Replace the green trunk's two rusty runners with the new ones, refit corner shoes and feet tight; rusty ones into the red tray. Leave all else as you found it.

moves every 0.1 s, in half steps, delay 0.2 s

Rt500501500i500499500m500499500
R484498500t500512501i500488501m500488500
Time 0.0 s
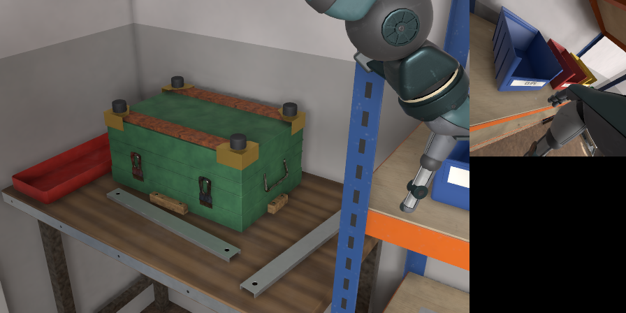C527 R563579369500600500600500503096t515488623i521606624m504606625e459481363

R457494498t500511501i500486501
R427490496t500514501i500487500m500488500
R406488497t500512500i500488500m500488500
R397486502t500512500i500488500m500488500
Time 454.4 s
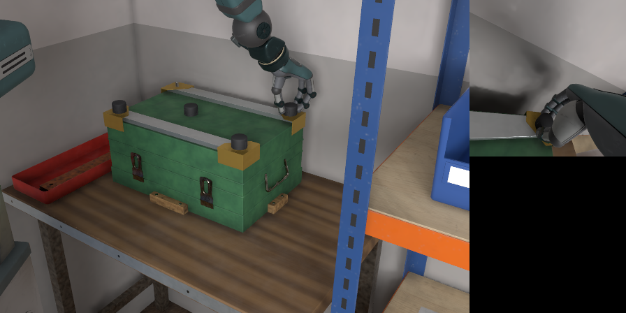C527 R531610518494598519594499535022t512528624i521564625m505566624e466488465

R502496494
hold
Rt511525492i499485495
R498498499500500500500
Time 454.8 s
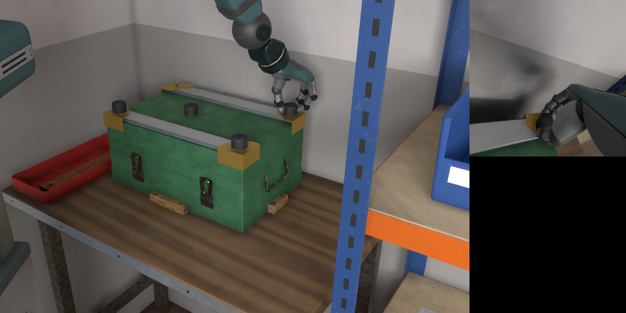C527 R531610518493597525596500528022t512528624i521564625m505566624e466488464

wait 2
R501498498
Rt509521493i499487495m499492498
R501498498495494496500t504509498i499494498m500497499
R501496498489482491500t500499500i500501500m500501500
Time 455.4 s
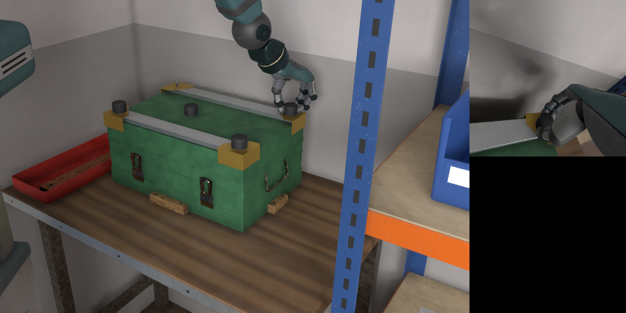C527 R531610518493597524596500528022t513528624i522564625m504566625e466488465

R500496497483474489500t500497500i500503500m501503500
R500496500482472487500t500496500i500504500m500505500
R499498502482472487500t500494500i499507500m500507500
R497500503482470487500t501495500i499507500m500503501
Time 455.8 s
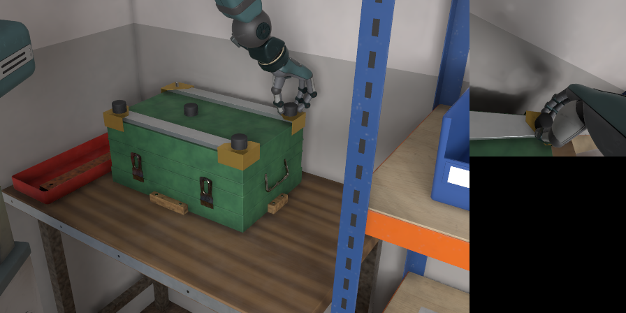C527 R531610518497599513590497544029t514524624i522568625m505569625e466488465

R495500503480470486500t501497500i499504500
R495500503482470485500t501500500
R497500503483470486500i500499500
R497502503482470487500
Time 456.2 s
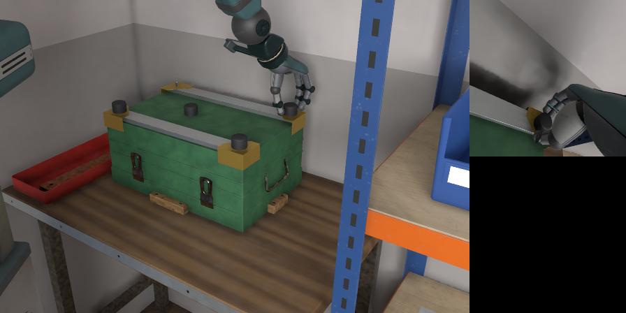C527 R531609518506600500578495563038t514520624i521573625m504572626e465488466

R496502502480470486500m500501500
R496500502482470485500
R496500502483472486500
R496500502485476490500
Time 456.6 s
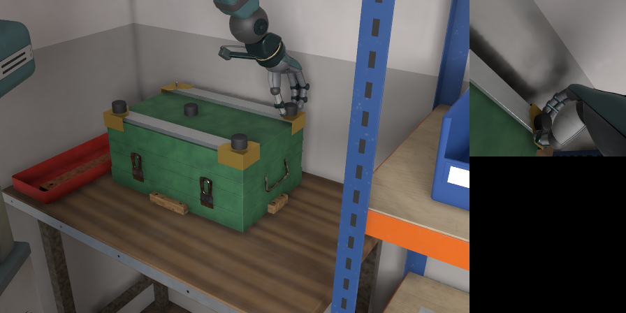C527 R531610518518598489562497579037t514521624i521573625m504573626e464488467

R497502503490484494500
R499500502
hold
Rt501503501i500496500m500496500
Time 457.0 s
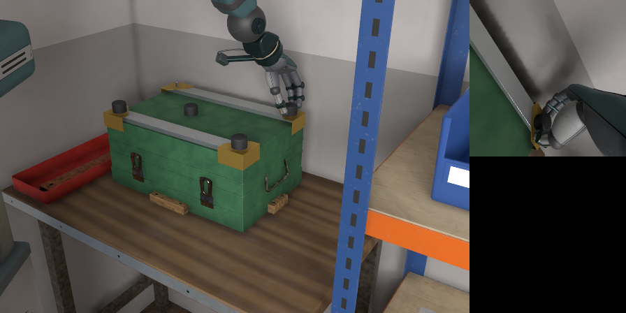C527 R531610518525596485552500586037t514521624i521573625m504573626e464488467

Rt501504501i500495500m500494500
Rt500504500i500495500
Rt500506500i500495500m500494500
Rt500506500i500499500m500494500
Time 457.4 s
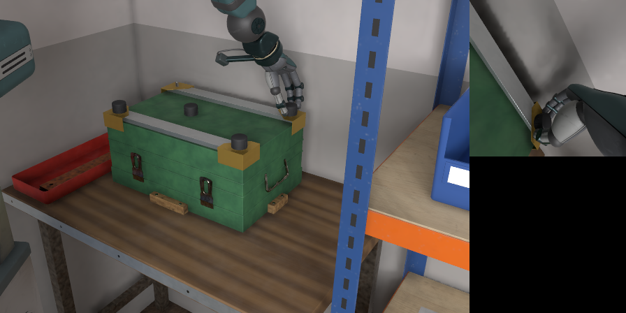C527 R531610518525596485552500585030t515524625i521569626m505568626e464488467

Rt500502499i500497499m500498499
Rt501511497i500491498m500496498
Rt502518494i499486496m500493497
Rm500493497
R501498498505508504500t501518495i499487496m500492497
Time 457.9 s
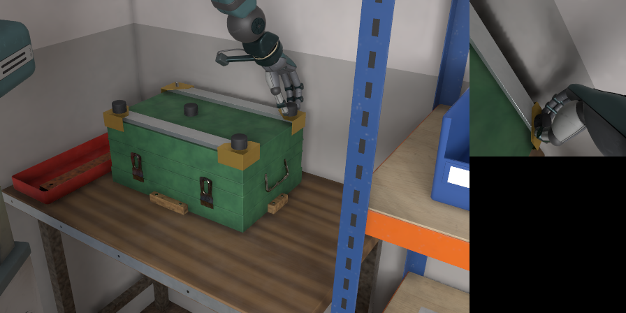C527 R531610518525596485552500585024t515527624i521566625m504566626e464488467

R503498497512518507500t502521494i499485496
R503498497515524510500t503523493i499484495m500491497
R504496495515526513500t504525491i499483494m500490496
R504498495517528514500
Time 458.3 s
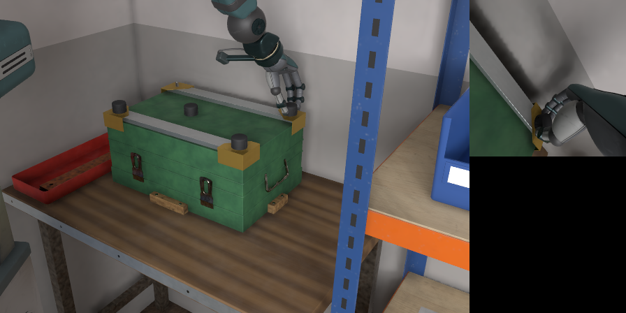C527 R531610518519598489560497580023t513527624i521565625m504566625e464488467

R504496495515528513500
R504496495517526511500t508525492
R505496494517526511500
R505496494517528511500
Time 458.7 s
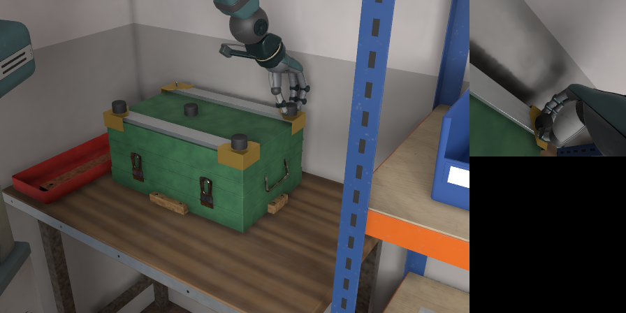C527 R531610518508600498575495566022t510528624i522565625m503566625e465488466

R505496494515528513500
R505496494517526511500t512525492
R504498495517526511500
R502498494517528511500t515525492
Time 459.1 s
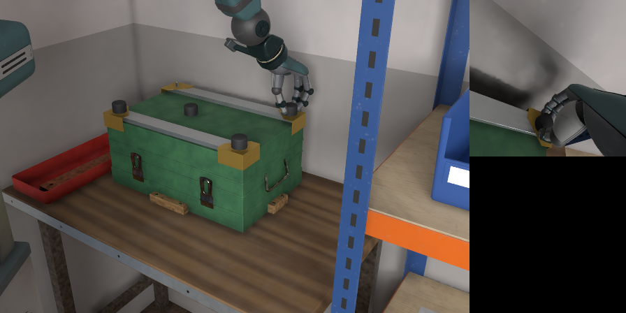C527 R531610518500600508586496551021t508529623i522564625m504565625e465488465

R504498493518528513500
R504498493517526511500
R502498494515524510500t517525491
R502498494510516506500
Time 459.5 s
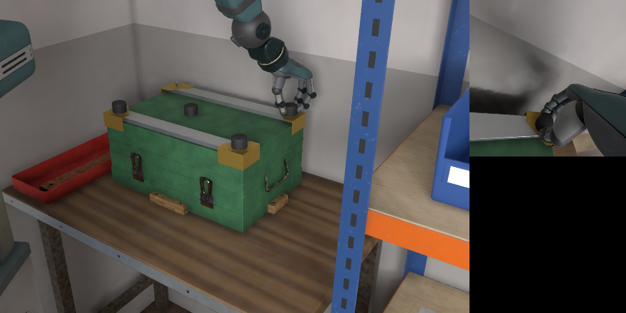C527 R531610518494598520594499534021t507529623i522564625m504566625e466488465

Rt519525491i498484494
hold
hold
Rt512515496i498490497m500494498
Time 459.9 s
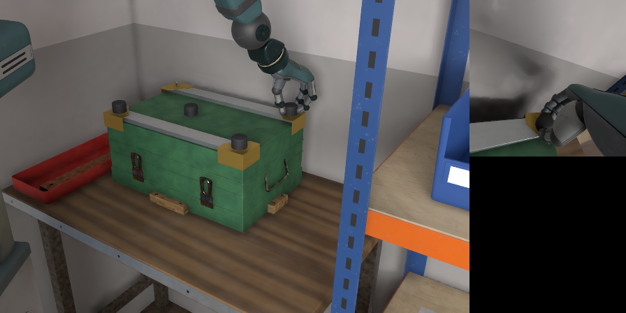C527 R531610518493597524596500528021t508529623i522565625m504566625e466488464

Rt502503500i500498500m500499500
Rt500498500i500502500m500502500
Rt500497500i500503500m500504500
Rt502492500i500507499m500508500
Rt505489500i499511499m500509500
Rt506492501i499509500m501506501
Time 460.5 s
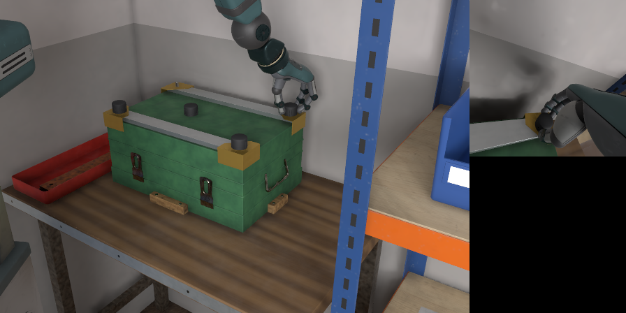C527 R531609518493597525596500527028t507526623i522568626m503569625e466488464

R500500500t505496501i499504500m501502500
R500500500496494499500t503501500i500499500m500499500
R499500502490484494500t502502500i500498500m500499500
R497500503483476489500
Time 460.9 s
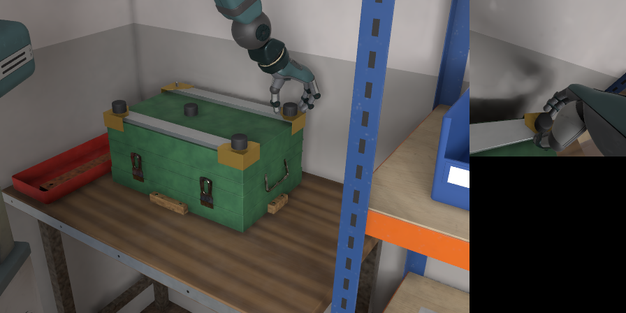C527 R531609518493597525596500527045t513517624i521577625m504576625e466488464

R499498504482470487500
R499498504480470486500
R497500503482470485500
R496500502482470485500
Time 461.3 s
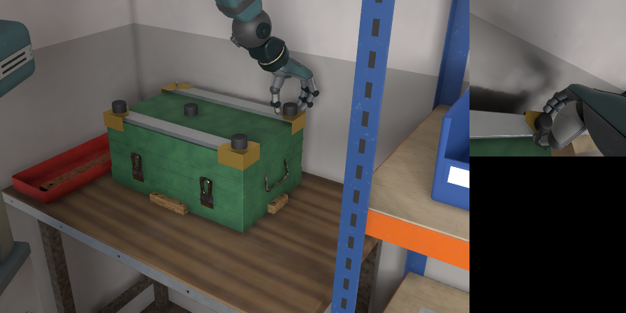C527 R531609518498599513590497544042t515518624i521575625m504575625e466488465

R496500502480470486500
R497500503480470486500
R497500503482470487500
R496500502482470487500
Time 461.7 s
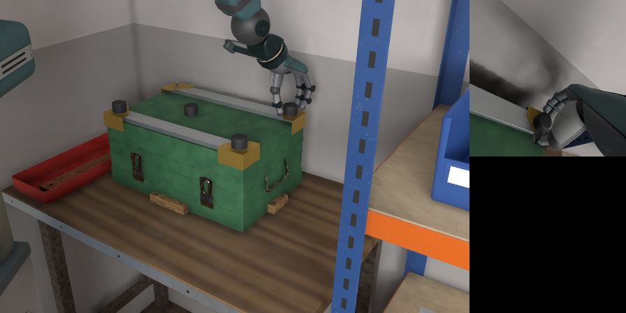C527 R531609518507600499577495564042t515518624i521575625m504575625e465488466

R496500502482470485500
R496502502483472486500
R499502502485476487500
R499500502488482493500
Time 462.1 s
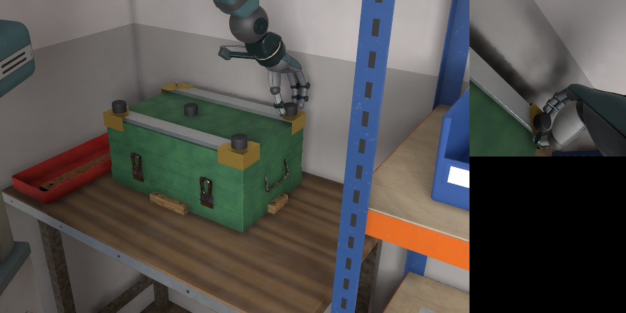C527 R531609518519598489561497579042t515518624i521575625m504575625e464488467

hold
R499500502498498499500
R500500500
Rt500504500i500496500m500495500
